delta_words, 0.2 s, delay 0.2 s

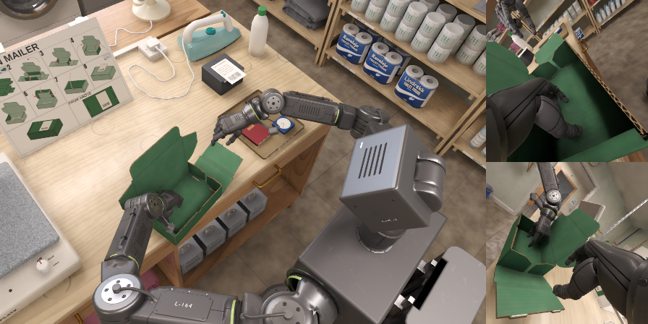R 14 956 711, -39 91 -12, -83 -40 -39, 27, tips 12 12 104, 13 67 105, 5 36 62, -8 34 55, -18 33 50. L -118 1070 528, 0 100 1, -49 1 -87, 32, tips 12 -8 104, 12 -69 105, 6 -37 61, -8 -34 54, -18 -33 49. Base. Camera 1945, 7 83 56, 100 -9 0

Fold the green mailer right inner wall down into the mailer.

R right 23 up 4 away 5 tipaway 9 ccw 16 tipright 5 open 1t500500500i500500500m500500500r500500500l500500500 L down 11 near 2 tipaway 0 open 8t500505500i500493500m500500501r500500501l500500500 B500500500
